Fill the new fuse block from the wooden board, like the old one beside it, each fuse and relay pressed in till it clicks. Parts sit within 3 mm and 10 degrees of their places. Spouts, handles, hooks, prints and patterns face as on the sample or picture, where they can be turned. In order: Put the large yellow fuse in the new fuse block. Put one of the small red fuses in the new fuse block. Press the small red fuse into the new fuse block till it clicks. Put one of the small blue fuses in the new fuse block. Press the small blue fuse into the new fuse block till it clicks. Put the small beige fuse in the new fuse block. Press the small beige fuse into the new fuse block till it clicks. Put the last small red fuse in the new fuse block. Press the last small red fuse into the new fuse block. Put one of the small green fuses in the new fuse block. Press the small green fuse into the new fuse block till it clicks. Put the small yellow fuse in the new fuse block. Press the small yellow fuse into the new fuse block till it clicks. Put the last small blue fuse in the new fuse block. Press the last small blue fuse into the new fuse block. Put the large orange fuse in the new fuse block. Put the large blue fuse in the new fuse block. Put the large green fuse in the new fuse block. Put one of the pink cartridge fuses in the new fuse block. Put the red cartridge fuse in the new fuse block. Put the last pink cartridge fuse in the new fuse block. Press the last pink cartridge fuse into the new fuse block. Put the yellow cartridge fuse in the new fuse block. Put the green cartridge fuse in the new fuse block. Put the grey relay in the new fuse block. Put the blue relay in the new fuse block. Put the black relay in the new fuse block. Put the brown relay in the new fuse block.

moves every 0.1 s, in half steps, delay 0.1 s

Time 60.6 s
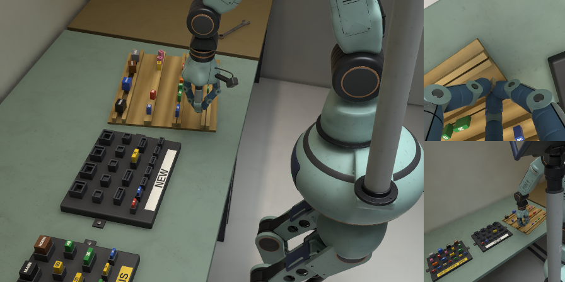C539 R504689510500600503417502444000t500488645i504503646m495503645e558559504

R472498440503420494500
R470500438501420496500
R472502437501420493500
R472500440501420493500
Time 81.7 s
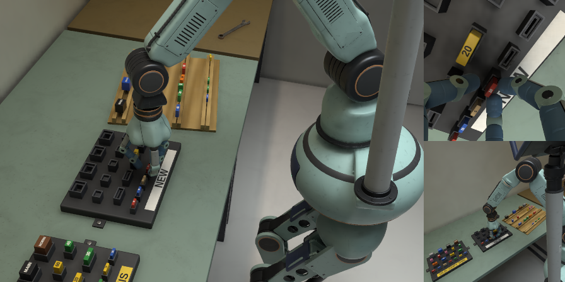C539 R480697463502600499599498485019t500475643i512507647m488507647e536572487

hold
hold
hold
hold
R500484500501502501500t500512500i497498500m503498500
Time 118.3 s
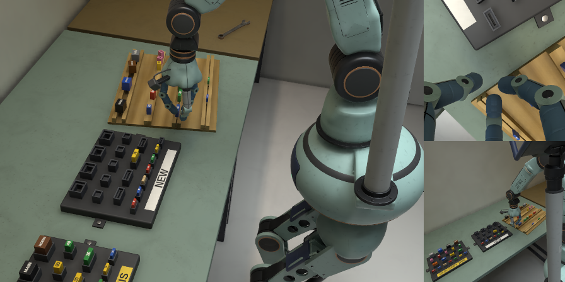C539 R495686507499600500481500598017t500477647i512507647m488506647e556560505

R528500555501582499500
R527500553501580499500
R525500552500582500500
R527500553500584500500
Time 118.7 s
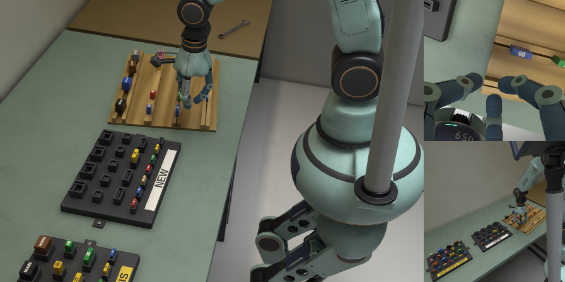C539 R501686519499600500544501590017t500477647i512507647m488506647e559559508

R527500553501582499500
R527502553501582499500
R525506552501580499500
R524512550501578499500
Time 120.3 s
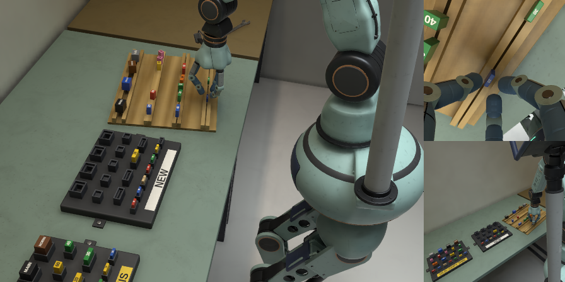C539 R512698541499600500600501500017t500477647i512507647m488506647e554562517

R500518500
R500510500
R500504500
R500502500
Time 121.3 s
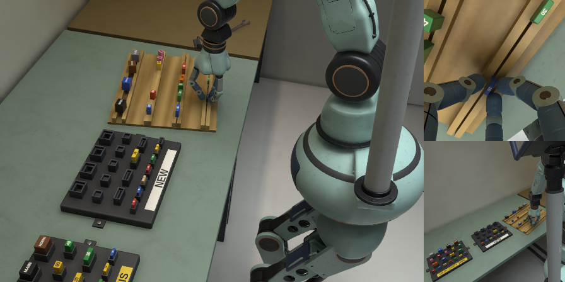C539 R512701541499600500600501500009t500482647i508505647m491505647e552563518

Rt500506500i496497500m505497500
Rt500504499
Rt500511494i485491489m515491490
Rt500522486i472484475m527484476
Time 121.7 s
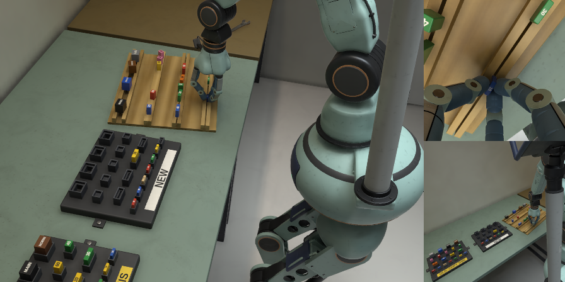C539 R512700541499600500600501500004t500485647i507504648m493504648e552563518

Rt500530479i464479462m535480463
Rt500529480i465480464
Rt500529480i465480464
hold
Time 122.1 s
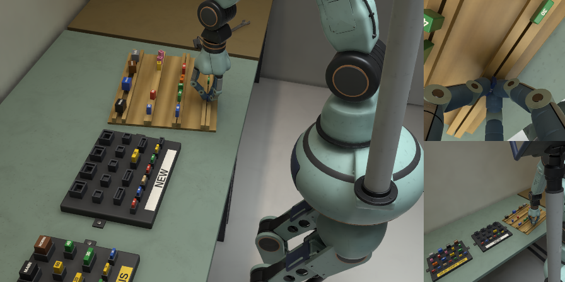C539 R512701541499600500600501500000t500488646i505502646m495503646e552563518

R500498500
R500494500
R500486500500498500500
R496468493500484500500
R491454486499468501500
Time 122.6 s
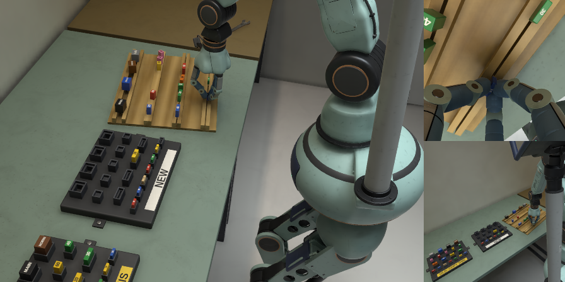C539 R512699541499600500600501501000t500488646i505502646m495503646e553563518

R485460475497448500500
R478472465496430502500
R474482461496422504500
R472488457496420504500
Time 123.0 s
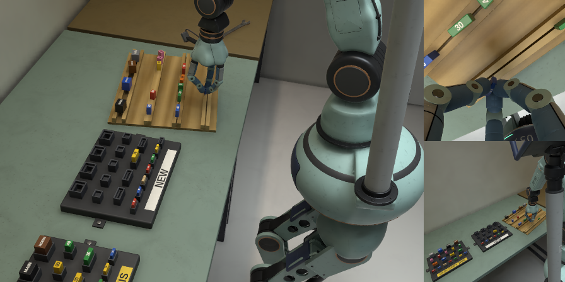C539 R509691536499600498593502538000t500488646i505502646m495503646e558560513

R474494455496420504500
R474498455497418506500
R472500457496418507500
R472500457496420507500
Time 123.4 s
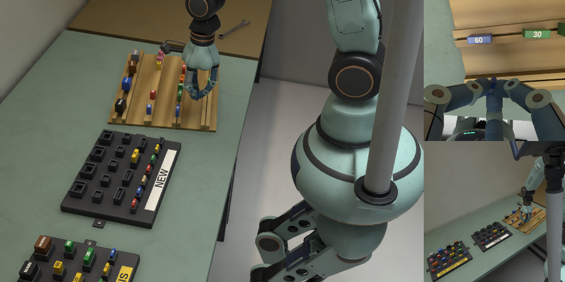C539 R502689525497600495546506588000t500488646i505502646m495503646e557560510

R474500458497420509500
R474500455497418509500
R472500457497420509500
R472500457499420510500
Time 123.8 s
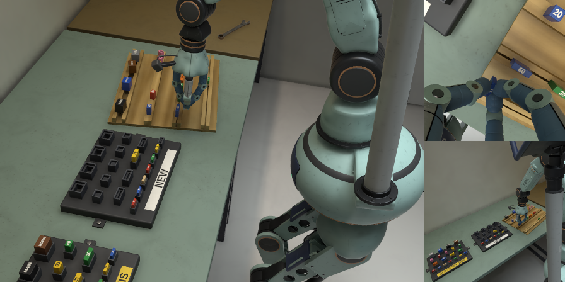C539 R497689516496600492494508600000t500488646i505502646m495503646e555560509

R474500455497420511500
R474500455497420511500
R472502457499420513500
R472502457499422513500
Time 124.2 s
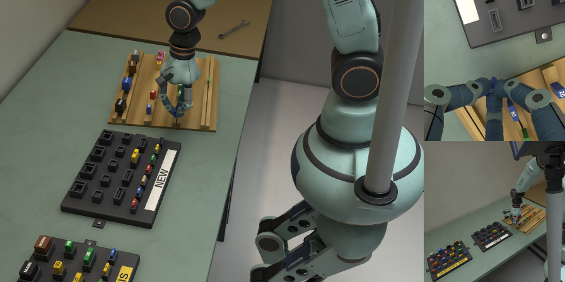C539 R490689505495599488431505573000t500488646i505502646m495503646e551562506

R474502458499424513500
R475506460499430513500
R475512462499450510500
R479518466500470506500
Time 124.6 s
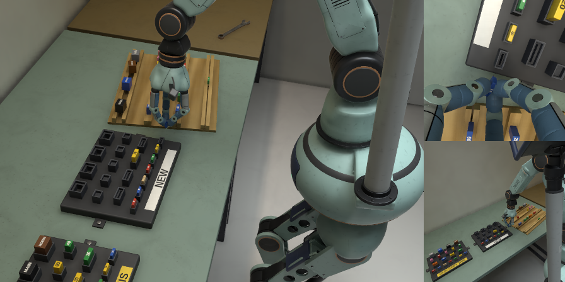C539 R484690495493598484404498527000t500488646i505502646m495503646e547564504

R488514480500486503500
R496510493
hold
hold
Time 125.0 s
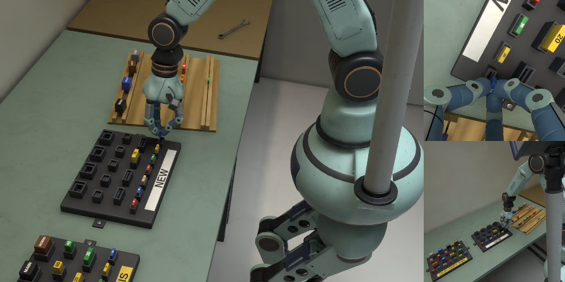C539 R482693492493598484402496517000t500488646i505502646m495503646e544566503

hold
R501508501
R501514501499498501500
R501514501
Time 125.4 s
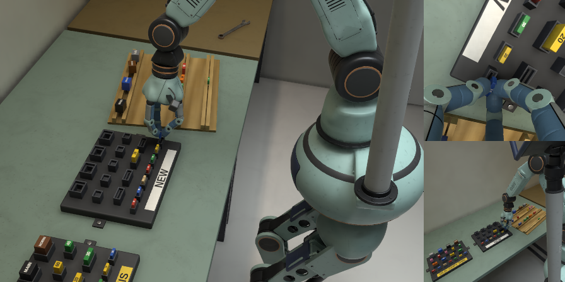C539 R482695492493598483401496517000t500488646i505502646m495503646e543566503

R501508501
R502504504
R500504506501500499500
R500504500513500495500
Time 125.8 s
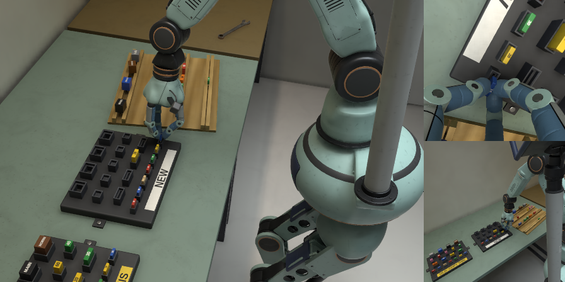C539 R483696493493598483401496516000t500488646i505502646m495503646e543567504

R498506493524500495500m534480465
R500510492524500495500
R498512493517500497500
R498510496510500498500
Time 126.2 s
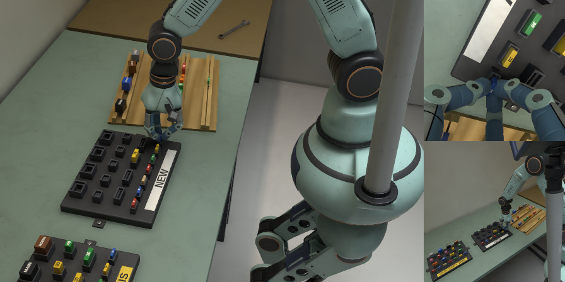C539 R482697491496600498401496516000t500488645i505503646m495503646e541568500

hold
hold
R500514500
R500518500
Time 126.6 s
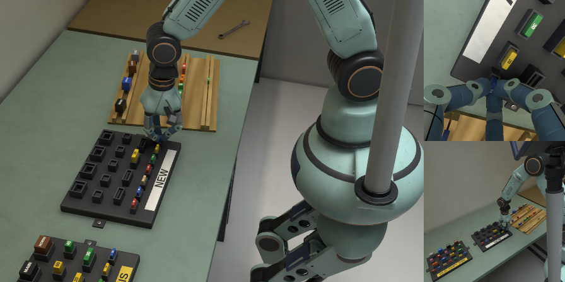C539 R482697491496600499401496516000t500488645i505503646m495503646e541568499

R500514500
R500506500
R500502500
R500500500
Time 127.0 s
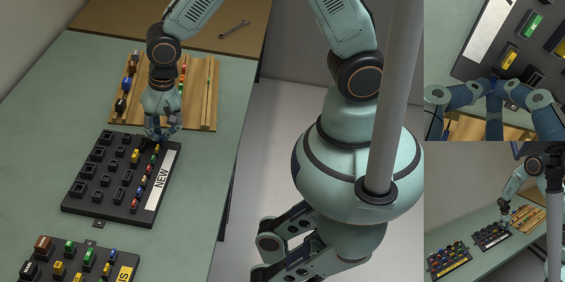C539 R482697491496600499401496516000t500488645i505503646m495503646e541568499

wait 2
Rt500496498i495497495m503498496
Rt500490497i507504501m493504501
Rt500490496
Rt500489496i506504501m495504501
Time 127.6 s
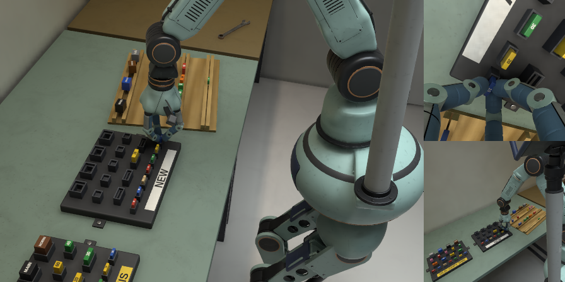C539 R482697491496600499401496516008t500482643i507504646m492504646e541568499

Rt500495502m497503501
Rt500499504m499501500
Rt500503505
hold
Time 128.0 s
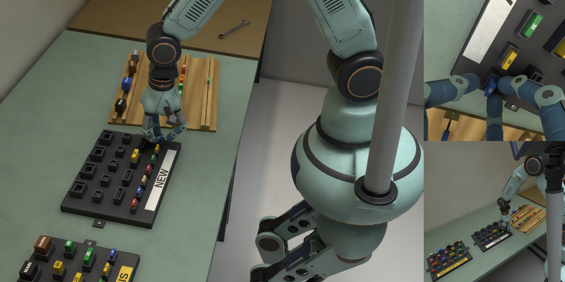C539 R482697491496600499401496516019t500475645i512507647m489507647e541568499

hold
hold
hold
R500486500500502497500t500512500i497499500m502498500
R503472500500502494500
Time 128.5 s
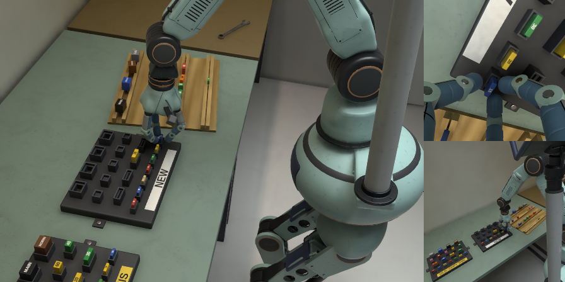C539 R482697491496600499401496516017t500477646i512507647m489507647e541568499

R506476497t500503499i495497498m505497498
R508488497t500510494i483490490m517491490
R508498497t500505498i494497497m506497497
R506504497t500514494i487493491m513493491
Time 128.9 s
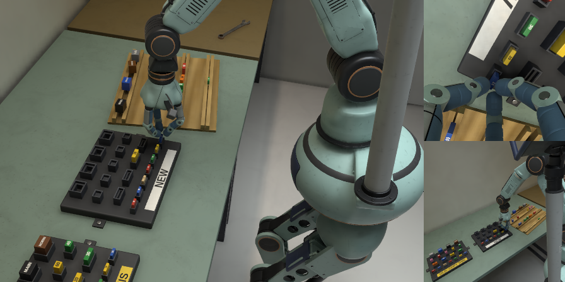C539 R484692491499600499401499517000t500489644i506502644m494502644e544566499

R503514497t500514494i484492489m516492489
R501520499t500507497i492496494m509496494
R500520500t500499501i500501500m500501500
R501520501t500497501i502502501m497502501
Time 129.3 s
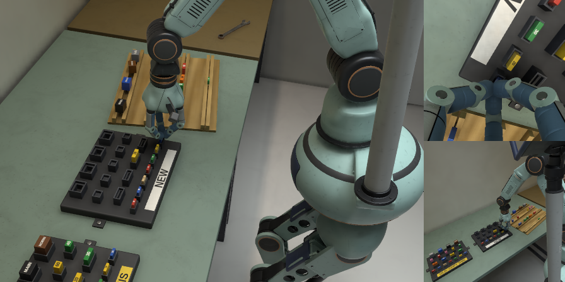C539 R484695490499600499401499517000t500492645i506502644m495502644e542567499

R500516500t500499500i501501501m499501501
hold
R501506501t500505498i497498499m503498499
R503496500t500501500i501501502m499501502
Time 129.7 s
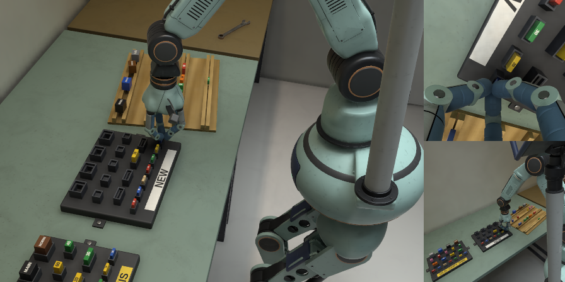C539 R484695490498600499401498517000t500489645i506502643m494502643e542567499

R501490499t500501500
R500488500
R499492501t500505498i495497497m505498497
Rt500512494i485492490m515492490
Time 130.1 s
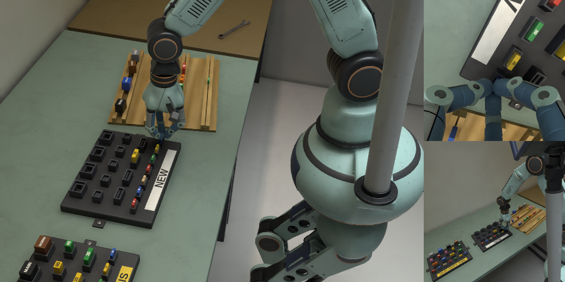C539 R485693490499600499401499517002t500490645i507503645m493503645e543566499

Rt500516490i480489485m520489485
Rt500509495i488493492m512493492
Rt500490502i507505503m493505503
Rt500483502
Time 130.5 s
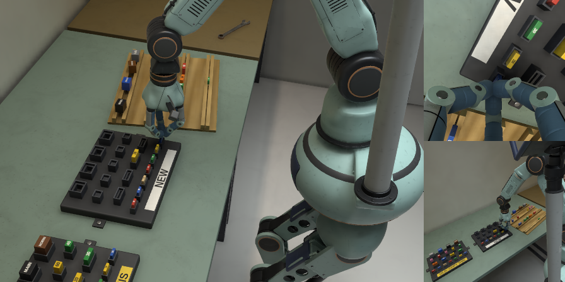C539 R484693490499600499401499517000t500491645i506502644m494502644e543566499

Rt500483502
hold
hold
Ri500501500m500500501
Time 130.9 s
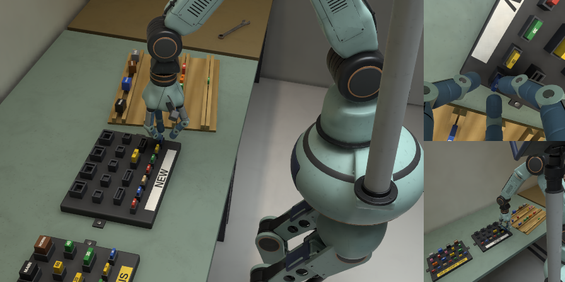C539 R484693490499600499401499517020t500474647i512507647m488507646e543566499

Ri499500500
Rm501500500
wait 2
R501494499
R501486501
R502474513500506500500
R503466528500518500500
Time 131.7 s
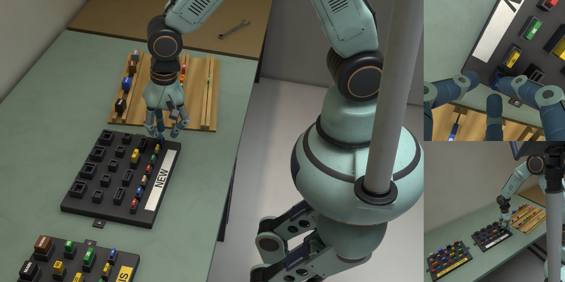C539 R485692490499600499401499517019t500474647i511507647m489507647e545566499

R507474545501542499500
R507486556501564499500
R507496559500574500500
R508498558500578500500
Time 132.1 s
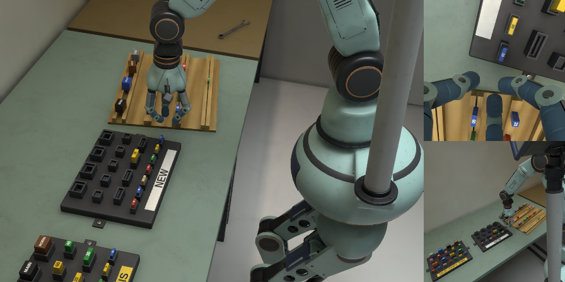C539 R486686500499600500411499545019t500474647i511507647m489507647e549563502

R510498556500580500500
R510500556500578500500
R510502556500578500500
R508500555501578499500
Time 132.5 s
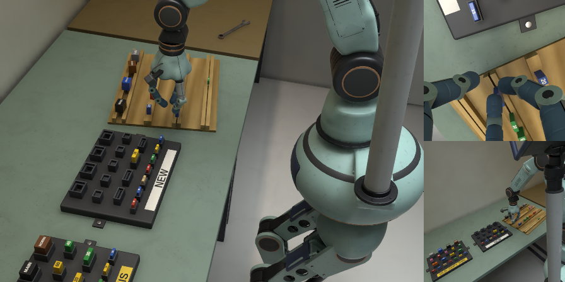C539 R488686512499600500452500588019t500474647i511507647m489507647e550562506

R508500555501578499500
R508500558500580500500
R507500556500578500500
R508500555501578499500
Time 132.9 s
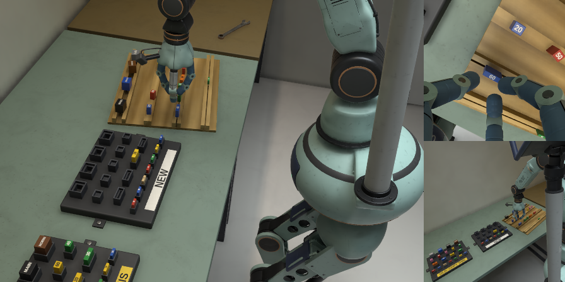C539 R489686525499600500510500599019t500474647i511507647m489507647e551563510

R508500555501580499500
R507500556501578501500
R508500558501578501500
R510500556501578499500
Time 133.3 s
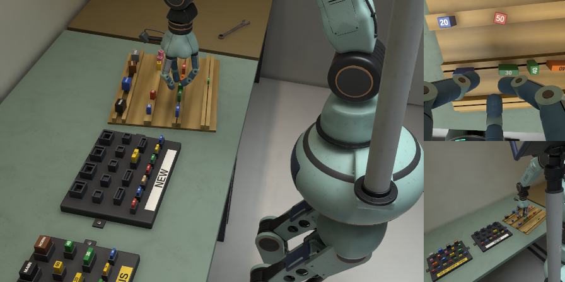C539 R491686539499600500570501571019t500474647i511507647m489507647e550564516

R508502555501578499500
R507506554500576500500
R508510555500574500500
R508516552500566500500
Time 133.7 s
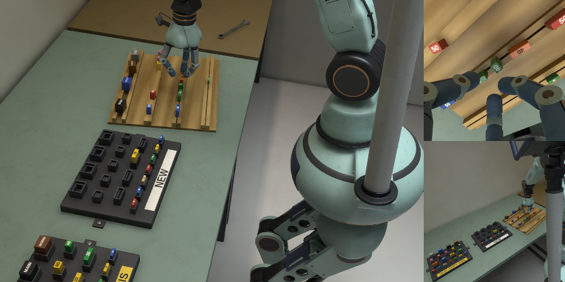C539 R493687551499600500598501520019t500474647i511507647m489507647e549565521

R505526541501546499500
R503532528501524499500
R502524513501510501500
R502512504
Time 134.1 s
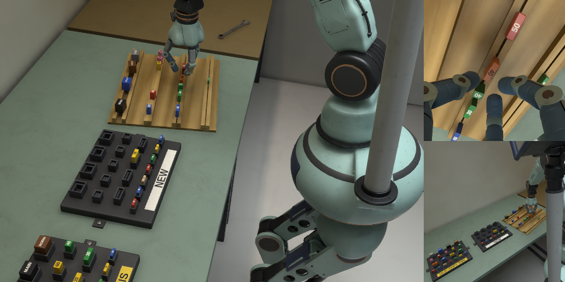C539 R494692559500600500600500490019t500474647i511507647m489507647e546568525

hold
hold
R499500499
hold
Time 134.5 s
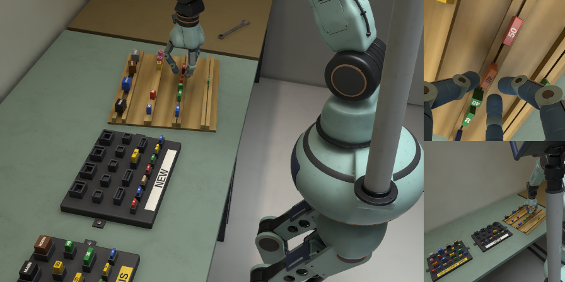C539 R494693559499600500599501489019t500474647i511507647m489507647e545569525

R500502500
R500506500
R501512499500498500500
R501520499
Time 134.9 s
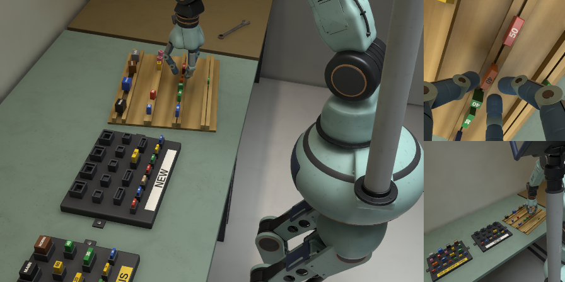C539 R494695559499600500599501490019t500474647i511507647m489507647e545569526

R500524500
R500520500
R500512500
hold
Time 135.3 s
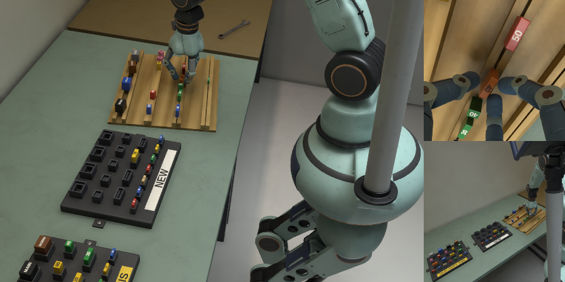C539 R494699559499600500600501490019t500474647i511507647m489507647e543571527

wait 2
Rt500506500i496498500m504497500
hold
Rt500506500i496497500m505497500
Rt500506500i495497500m505497500
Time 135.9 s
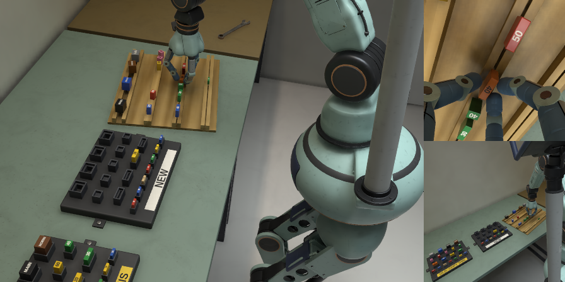C539 R494699559499600500600501490013t500478647i509506647m491505647e543571527

Rt500506500m505498500
Rt500502499i499499499m502499499
Rt500512493i485491489m516491488
Rt500523486i472484476m528484475
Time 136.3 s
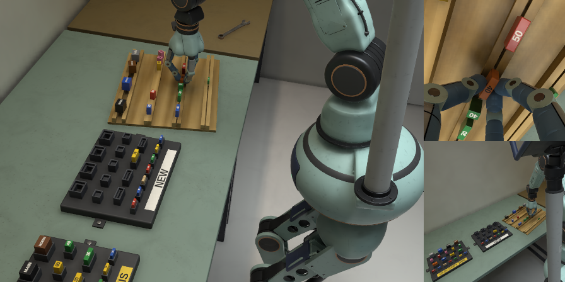C539 R494699559499600500600501490007t500482648i507504648m493504648e543571527

Rt500530480i465480464m535480463
Ri466481466m534480466
Rt500528482
hold
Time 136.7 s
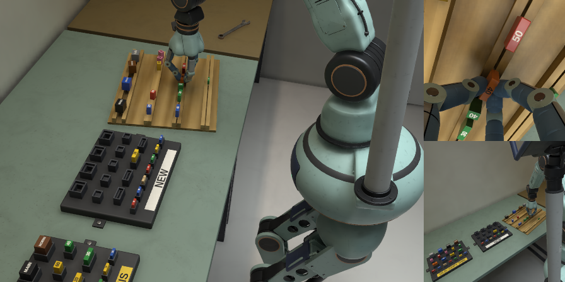C539 R494699559499600500600501490002t500484645i505503645m496503646e543571527

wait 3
R500498500
R500496500
R500492500
R500476497500498500500
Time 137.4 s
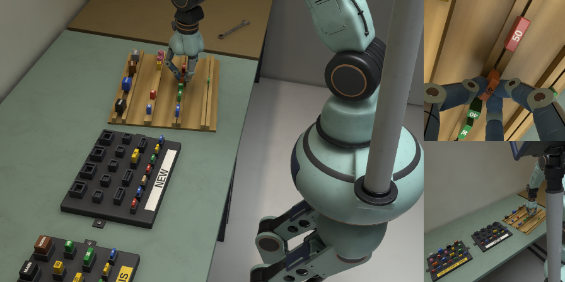C539 R494698559499600500600501490002t500484645i505503645m496503646e543571527

R498450493500494500500
R492438476500480500500
R486440448500458500500
R480454425497440500500
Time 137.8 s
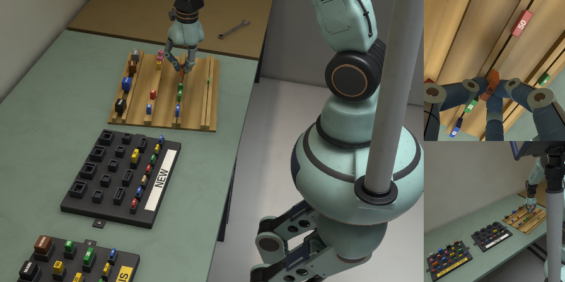C539 R493686553499600501600501507002t500484645i505503645m496503646e549565520

R477478414497430500500
R474494409499426501500
R475500407497424503500
R475500410497424503500
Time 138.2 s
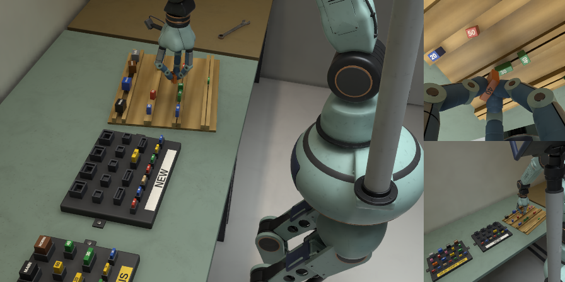C539 R487683534498600499581502558002t500484645i505503645m496503646e550563513

R474500409497424503500
R474500409497426503500
R475500410497428503500
R475500410499426504500
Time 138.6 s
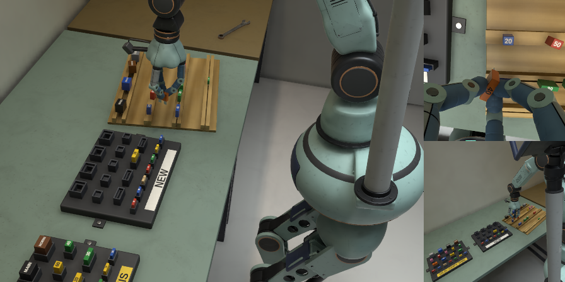C539 R483683516498600497543503590002t500484645i505503645m496503646e549563509

R475500410499424504500
R475502410499424504500
R475502410499426504500
R474500411497426506500
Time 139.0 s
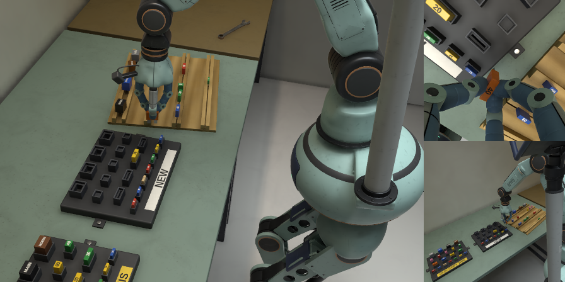C539 R477683493497600496479503598002t500484645i505503645m496503646e545565501

R475500410497426506500
R475500410499428504500
R475500410499426504500
R475500410499424507500
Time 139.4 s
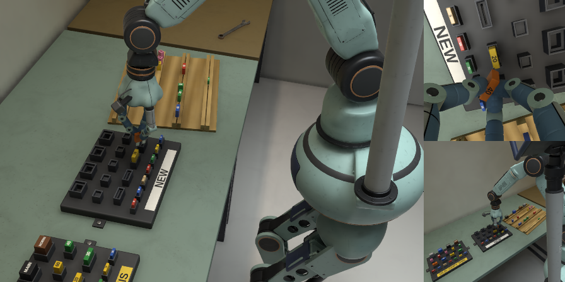C539 R471683473497600494429502571002t500484645i505503645m496503646e541568494

R475500410499426507500
R475502410500432506500
R474508409499440504500
R477516423499458504500
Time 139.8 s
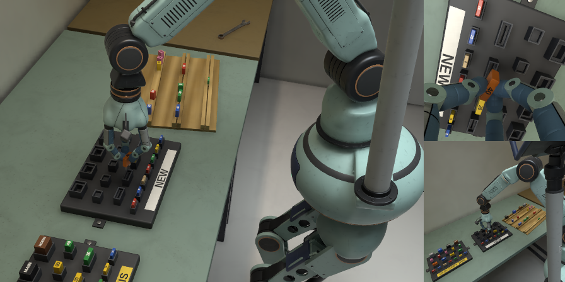C539 R466684452496600492403498526002t500484645i505503645m496503646e535573485

R486526448499478504500
R492526470499492501500
R497518489
R499508499
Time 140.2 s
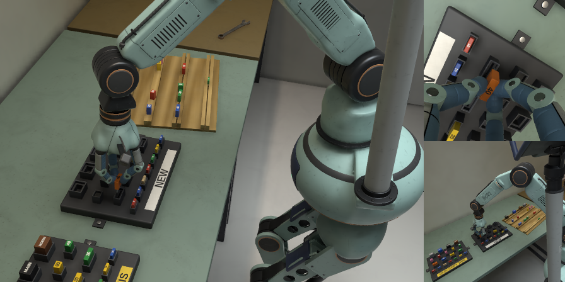C539 R464689445496600492401497516002t500484645i505503645m496503646e532578481

hold
hold
hold
R500512503500502500500
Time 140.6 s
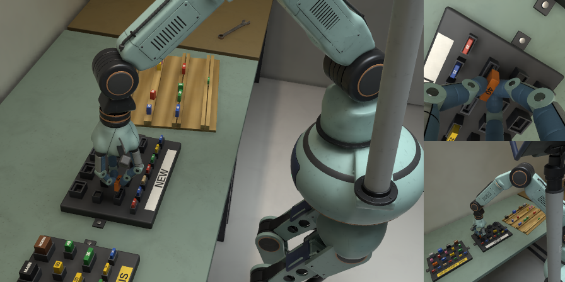C539 R464689445496600491401497516002t500484645i505503645m496503646e532578481

R500522503499504499500
R501518501
R501508501
R502504504
